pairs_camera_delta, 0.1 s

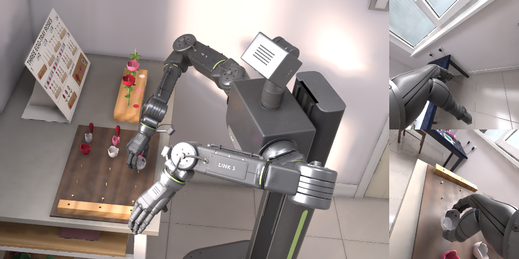R -198 119 1911, -10 76 65, -59 48 -65, 40, tips 12 12 104, 20 65 105, 5 65 105, -8 33 52, -18 33 47. L -115 219 1345, -10 75 65, 80 -33 50, 81, tips 13 10 103, 18 -89 104, 3 -90 105, -11 -90 102, -24 -88 86. Base. Camera 1402, 10 -75 -65

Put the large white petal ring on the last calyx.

R: position x=-3 y=-48 z=+0 rotation rx=-0.4 ry=+3.4 rz=+2.9 grip=-15 thumb thumb_x=+0 thumb_y=+8 thumb_z=-1 index index_x=-1 index_y=-4 index_z=-1 middle middle_x=+0 middle_y=-3 middle_z=-1 ring ring_x=+0 ring_y=+0 ring_z=-2 little little_x=+0 little_y=+0 little_z=-1 | L: position x=+0 y=+0 z=+0 | base forward=+0 left=+0 turn_left=+0.0
